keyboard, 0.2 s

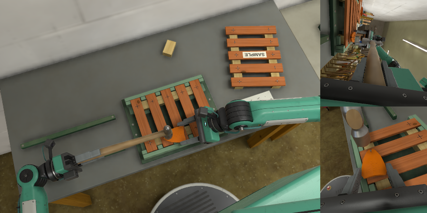R 80 998 267, -74 66 -9, -14 -2 99, 55. L -187 924 182, 94 -8 33, -7 -100 -3, 32. Base. Camera 1060, 0 94 34, 100 0 0

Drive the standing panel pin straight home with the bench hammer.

R> d1 s8 e8 x10 L> x32
